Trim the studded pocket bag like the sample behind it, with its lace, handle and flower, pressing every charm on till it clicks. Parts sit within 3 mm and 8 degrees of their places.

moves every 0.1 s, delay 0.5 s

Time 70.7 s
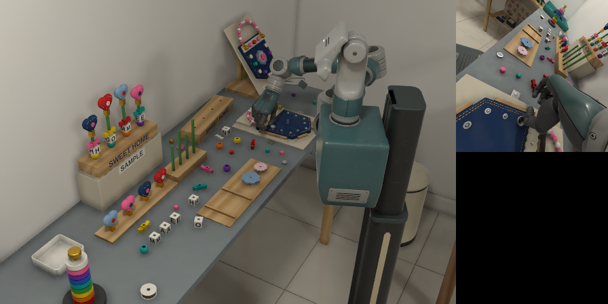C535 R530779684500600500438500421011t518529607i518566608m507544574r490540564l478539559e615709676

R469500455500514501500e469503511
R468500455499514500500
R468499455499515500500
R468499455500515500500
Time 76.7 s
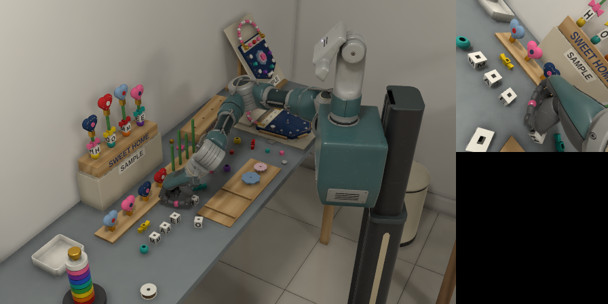C535 R456784585500600499402500522004t518533606i518560609m507544566r491541559l479540553e512728658

hold
hold
hold
B499499499
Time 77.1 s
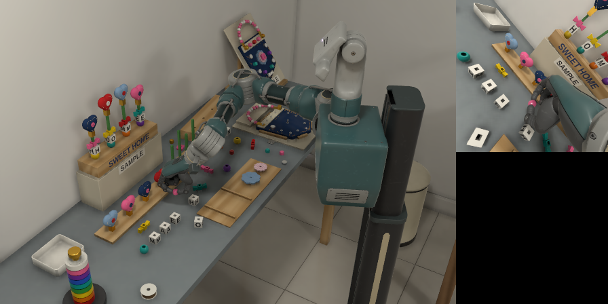C535 R456774585500600499402500522004t518533606i518560609m507544566r491541559l479540554e511722659

B495494493
B487485481
B477475467
B468466455
B461459446
B457455441
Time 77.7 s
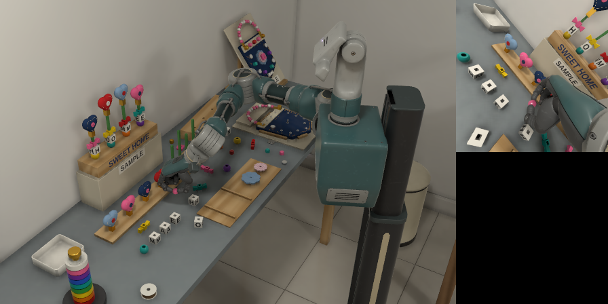C535 R456774586500600499402500522004t518533606i518560609m507544566r491541559l479540554e511721659

B456454439
B457456440
B461459445
B467465453
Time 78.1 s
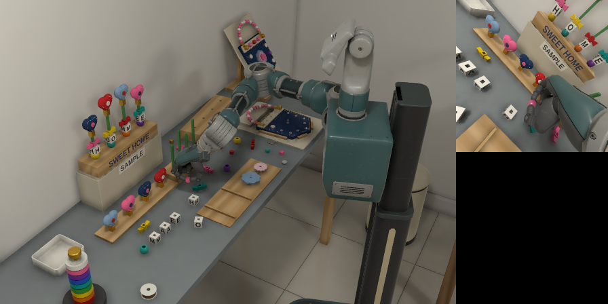C535 R468774604500600499405500530004t518533606i518560609m507544566r491541559l479540554e529721673

B475473465
B484483477
hold
hold
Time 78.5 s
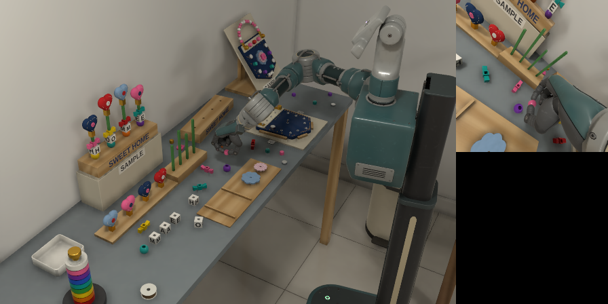C535 R499773641500600499411500546004t518533606i518560609m507544566r491541559l479540554e571721697

hold
hold
hold
hold
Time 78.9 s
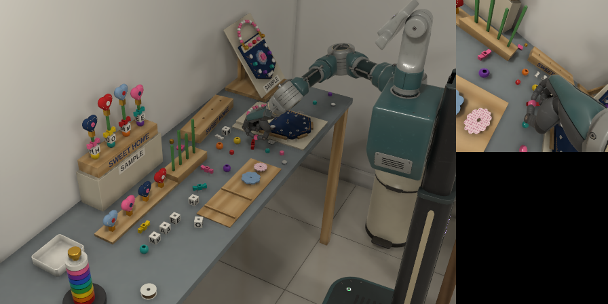C535 R522773660499600499417500556004t518533606i518560609m507544566r491541559l479540554e599721708

hold
hold
hold
R503500504
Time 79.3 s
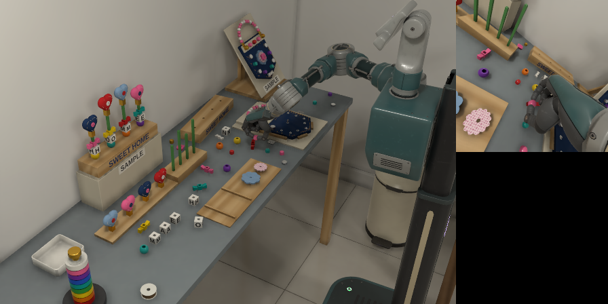C535 R520774659500600499417500556004t518533606i518560609m507544566r491541559l479540554e599721708

R505500511
R507501519
R509501525
R512502533500499500500
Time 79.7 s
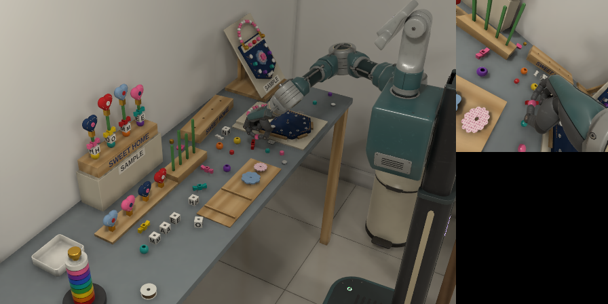C535 R521773660500600499417500556004t518533606i518560609m507544566r491541559l479540554e599721708

R514502539
R516503544e541493512
R517503547
R517503548500499500500
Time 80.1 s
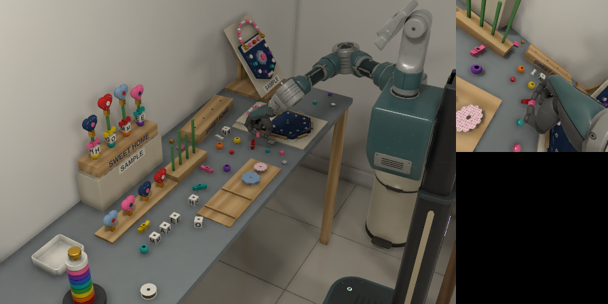C535 R523774665500600499417500556004t518532606i518560609m507544566r491541559l479540554e604721710

R517503548
R516503546i501496497r499501500
R515503542i501495497
R513502537501499500500t500503499m500500499r499501499l500501499
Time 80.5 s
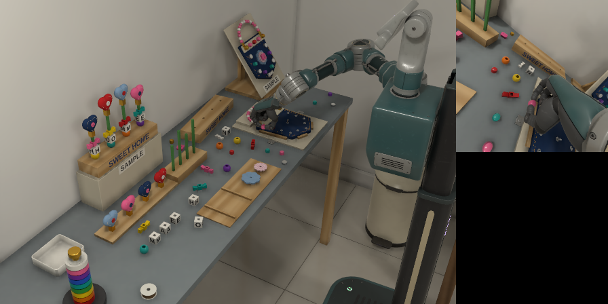C535 R529775681500600499417500555004t518532606i518560609m507544566r491541559l479540554e619720715

R511502532
R509503525m500501498
R507503520r500501499
R505504513
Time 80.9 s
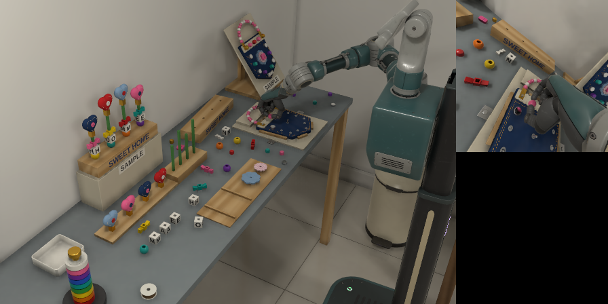C535 R536777701500600499416501554004t518532607i518560608m507544566r490541559l479540554e636718717

R503505506e503498500
R501503501e500498500
R500500500e500499500
Re500500500
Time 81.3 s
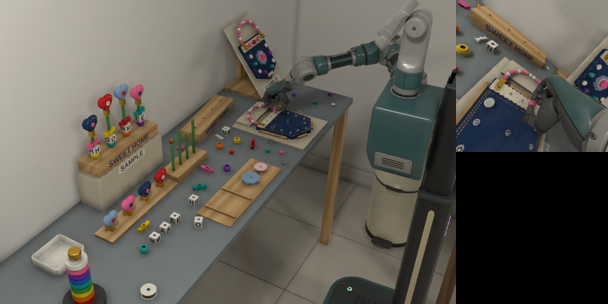C535 R541778716500600499416500554005t518532607i518560608m507544565r490542558l478541553e645717717

R501500498t500504498i501495497m500500499r500500499l500500499
hold
Rr500501499
R499501497r500501499l500500499
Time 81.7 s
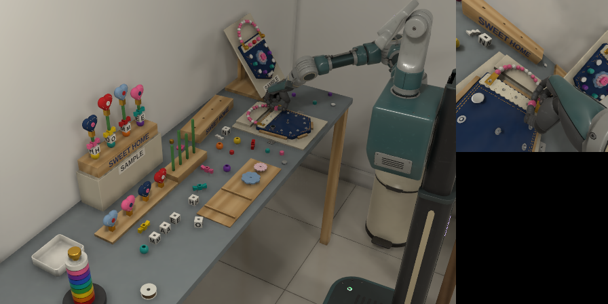C535 R542780720500600499416500554005t518532607i518559608m507545564r490543557l478541553e646716717

R498504496500500501500
R498506496
R500506498
R501504499
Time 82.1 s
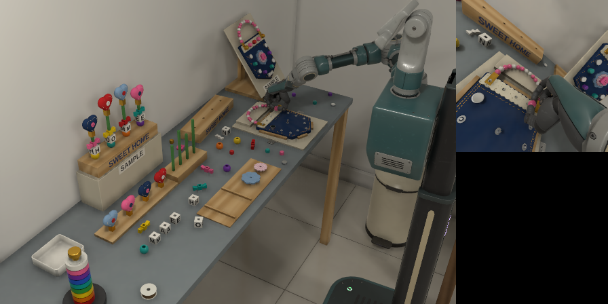C535 R543780720500600499416500554005t518532607i518559608m507545563r490542557l478541552e646716717

R501503499
hold
hold
hold
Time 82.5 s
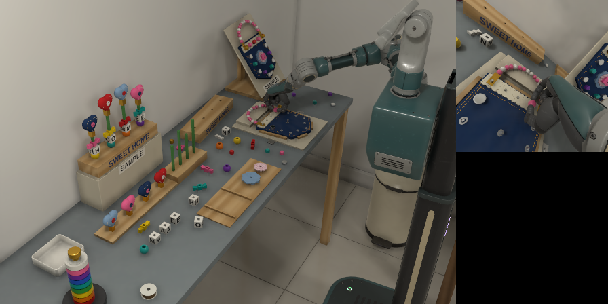C535 R542782719499600499416500554005t518532607i518559608m507545563r490543556l478541551e645717717

hold
hold
R500499498
hold
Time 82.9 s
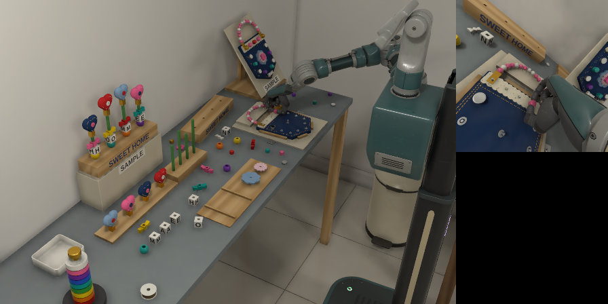C535 R542783719499600499416499554005t518532607i518560608m507545563r490543556l478541551e645717717

hold
Rt500502499i501497499
Rt501500500i500499500
Rt500499500i500501500
Rt500498500i500502500
Rt500497501i500503500
Rt499496500i499504500m500500501r500499501l500500501
Rt499498500m500499505r500498503l501499504
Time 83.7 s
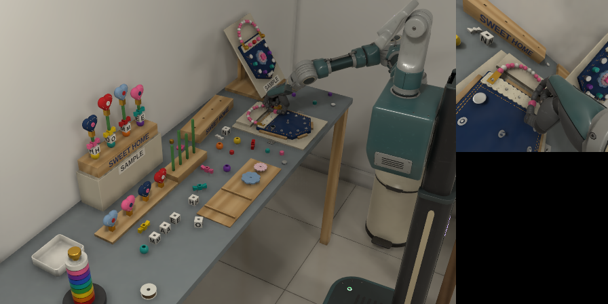C535 R542783719499600499416500554005t518532607i518560608m507545563r490543556l478541551e645717717

Rm500498507r500497504l501499503
Rm500499507r500499506l501498505
R500498499m499500506r500499505l500500503
R501494499t500506500i501495500r500500506l501499505
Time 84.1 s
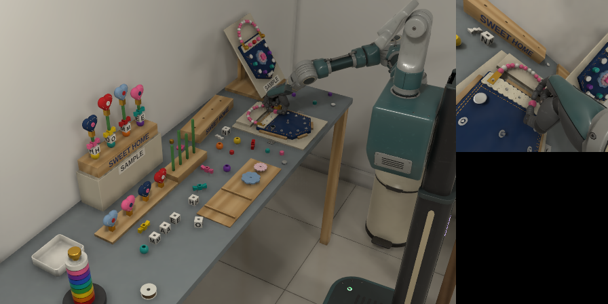C535 R542783719499600499416500554007t518531607i518561608m507545563r490543556l478541551e645717717

R502488500
R502488500i500494500m500500501r500500502
Ri500495500
R500501499
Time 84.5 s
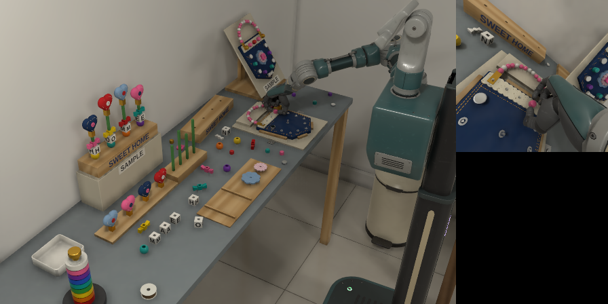C535 R542783719499600499416500554011t517528607i517565608m507543570r490540561l478540555e645717717

R500504499t500501499
R501507498t500503499
R501510498t500499499i500498499
R501512498t501502499i501495498m500500499r500500498l500500498
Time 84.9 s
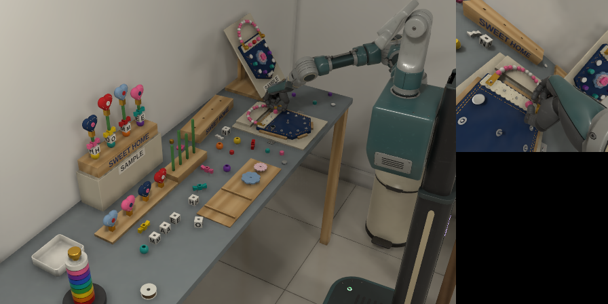C535 R542780719499600499416499554003t517534607i518560608m506543574r490540566l479539560e646716717

R501516498m500500497r500500497
R502516498l500500498
R502516498m500500498r500501498l500501498
hold
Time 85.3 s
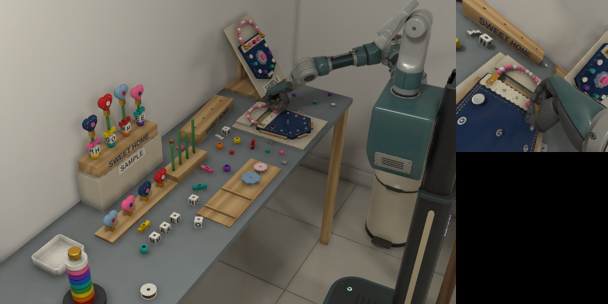C535 R542781719499600499416499554000t517535606i518557608m506543574r490540566l479539560e646717717

hold
R502507498t500501500i500497500
R502499498t500500501i500499500r500499501l500499501
R501490498t500499500i500501500
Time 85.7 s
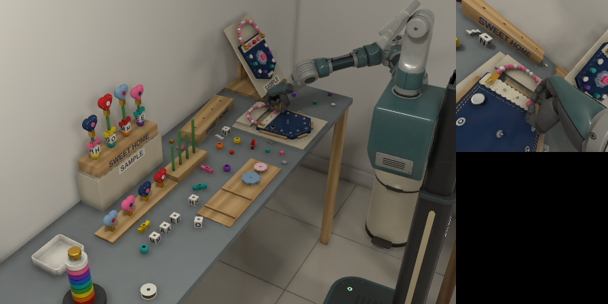C535 R542782719497600500416498554000t518535604i519556606m506543572r490540564l479539558e646717717

R501482497
R501474497i500503500m500500501
R502474498t500499501i499503501m500500502r500500501l501500501
R501483499m500500502r500500502l501500502
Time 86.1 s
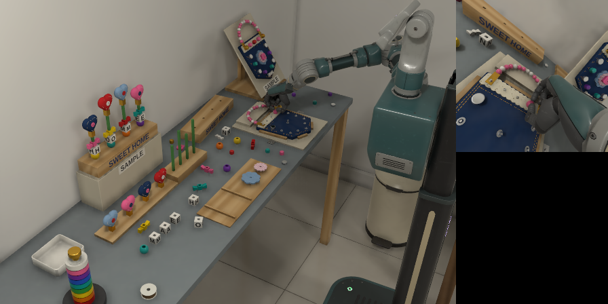C535 R542782719498600499416499554000t517535605i519557606m506543571r490541563l478540556e646718717

Rm500500502
Rt500500501
Rm500500501
Rt500500501i500501501
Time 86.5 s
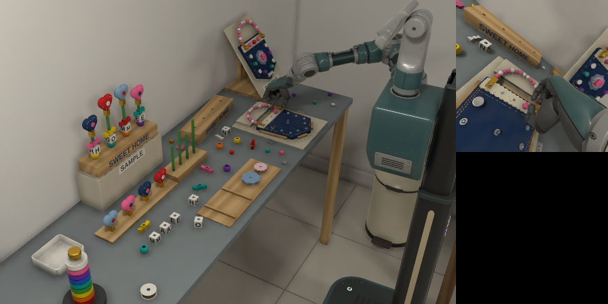C535 R542774719499600499416499554002t517534605i519558606m506543571r490540564l478539557e647716717

Rt501496505i499505507
Rt500485514i497518515
Rt499469518i497534516
Rt500465512i499534508
Rt498471502i500525500
Rt498484498
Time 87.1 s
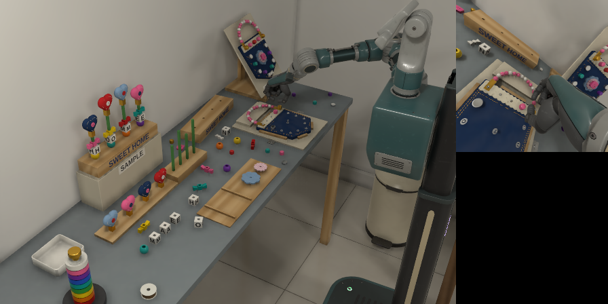C535 R542772719499600499416499554004t517533607i518561608m506543574r490540566l479539559e647715717

hold
hold
hold
hold
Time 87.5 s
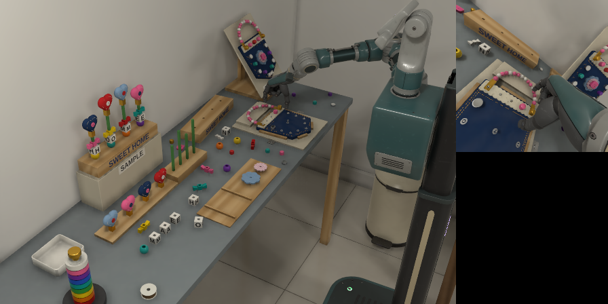C535 R542772719499600499416500554057t517499625i515598625m506543574r490540566l479539559e647715717

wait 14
R494496496501498500500t500509501i500490502e495496501
R486493492503496501500t500514501i500484502
R475492486505492502500t500515501i500484501
R466495481507489503500t500512500i500488500
R458497477508486504500t500513500i500489500
R454498475509485504500t500514500i500488500
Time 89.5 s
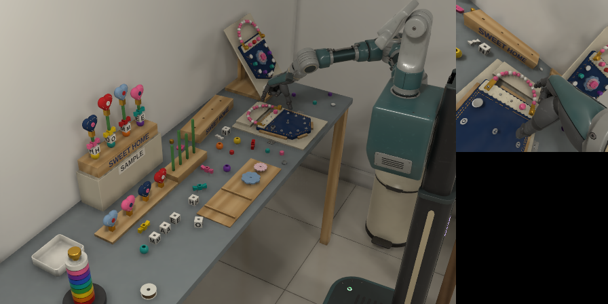C535 R542772719499600499416500554071t515488623i515606624m506543574r490540566l479539559e647715717

R453499475510485503500t500512500i500488500
R453499475511485503500t500510500i500488500e457501493
R453500475511485503500t500509500
R453499475511485502500t500508500i500494500
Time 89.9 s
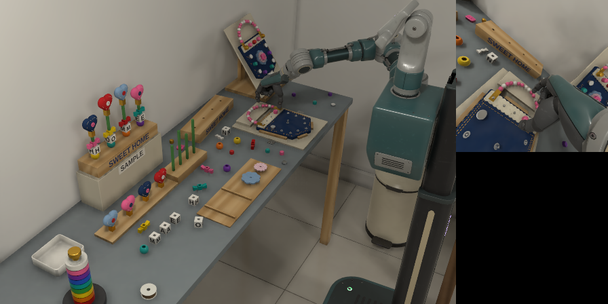C535 R532769715497600506410494544045t515505624i515587625m506543574r490540566l479539559e639715717

R453500474511486501500t500502499i500494499
R453499475512486501500t501515496i502481495m500500498r500500498l500501498
R453499475512486501500t500501500i500499500m500500501r500500501l500500501
R454499475512486501500t501511498i502492498m500500499r500500499l500500499e457498476
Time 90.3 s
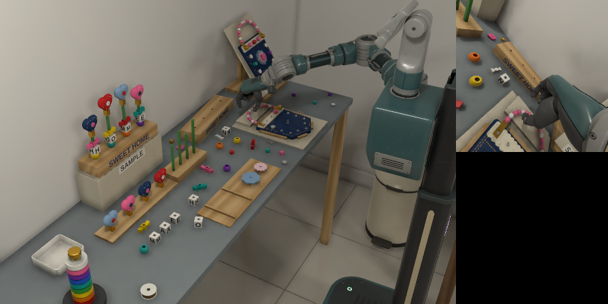C535 R512769706490598518403486522023t515520624i515572626m506543574r490540566l479539559e621716716

R453500475512486500500t499495502i499509502m500501501r500500501l500500501e456494472
R453500475512486499500
R453501475513486499500m500500501
R454502475513487499500
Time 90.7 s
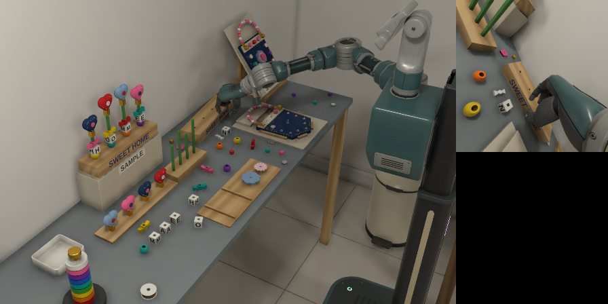C535 R491769696484594531401483499008t516529623i516561624m506543573r490540565l479539559e602717710

R457506477512488498500
R461509479511490498500
R470514484509492499500
R480518488506495499500
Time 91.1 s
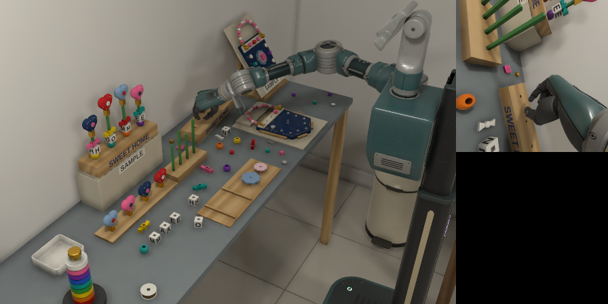C535 R471769687477588543404487476008t515531624i516563625m506544574r490540565l479539559e583715699

R490517494503497499500
R497514497
R501507499
hold
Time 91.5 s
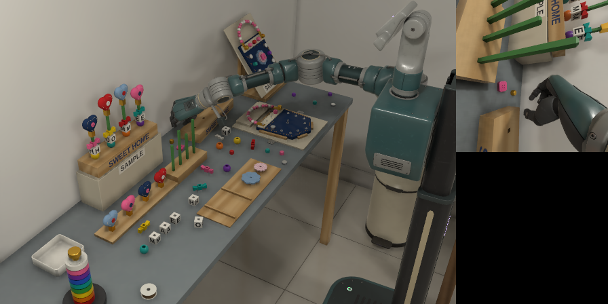C535 R452771678472580553409496458011t515528625i516565625m506544574r490540566l479539559e567717681

hold
hold
hold
R503505499501500501500
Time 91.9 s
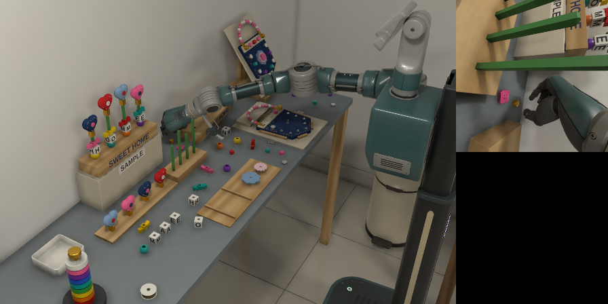C535 R445777675470578556412500453011t515528625i516565625m506544574r490540566l479539559e561722671

R504511499
R504515499
R502513499500501500500
R502510498
R502506499
